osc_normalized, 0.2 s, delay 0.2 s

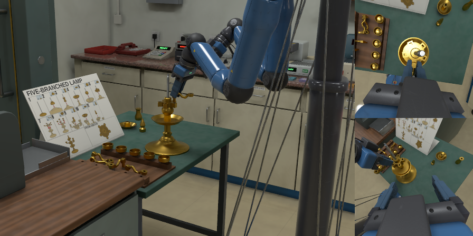R 384 -301 323, 58 39 -71, 56 -83 0, 94. L 442 -124 237, 37 -9 -93, -26 -96 -1, 13. Base. Camera -34 1625 673, 25 -93 -28, -96 -26 2

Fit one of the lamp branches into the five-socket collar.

[0.000, 0.000, 0.000, 0.000, 0.000, 0.000, -0.99, 0.001, -0.001, -0.025, 0.000, 0.000, 0.000, 1.00, 0.000, 0.000, 0.000]
